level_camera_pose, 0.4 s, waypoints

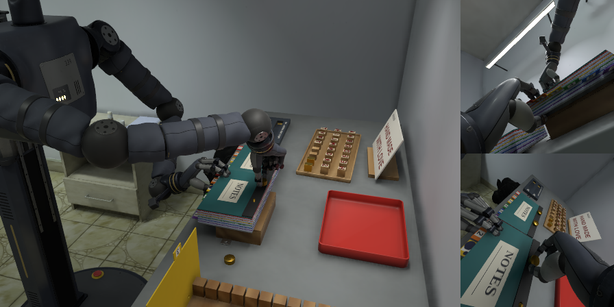R 75 542 925, 0 100 0, 40 0 92, 10, tips 16 30 124, 15 64 125, 7 45 63, -10 43 56, -22 42 51. L -27 585 992, 94 17 -30, -16 99 4, 34, tips 15 -21 124, 23 -71 125, 7 -71 125, -11 -43 55, -22 -42 51. Base. Camera 1433, -1 45 89, 100 2 0
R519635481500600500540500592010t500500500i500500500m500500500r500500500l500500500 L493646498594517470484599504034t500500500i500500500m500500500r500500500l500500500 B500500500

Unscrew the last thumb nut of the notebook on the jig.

R519634481500600500540500592000t499515495i502484495 L493646498594518470483598505019t505454479i498522493m498520492r501500499l501500500
